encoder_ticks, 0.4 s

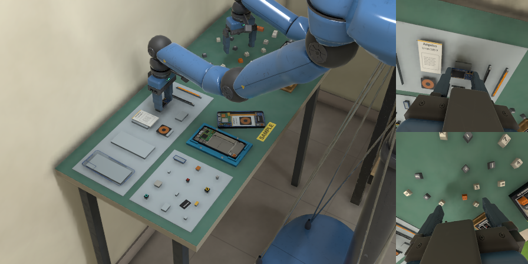R joints 2 26 78 0 -104 28, 590 -235 966, 0 0 -100, -50 -87 0, 94. L joints -7 37 53 0 -90 12, 644 143 934, 0 0 -100, 8 -100 0, 48. Torso joints 794. Base. Camera -253 1144 2128, 42 -57 -71, -80 -60 0
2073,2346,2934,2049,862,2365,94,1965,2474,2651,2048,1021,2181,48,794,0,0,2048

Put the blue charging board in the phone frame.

2073,2346,2934,2049,862,2365,94,1953,2296,2965,2048,882,2193,43,794,0,0,2048
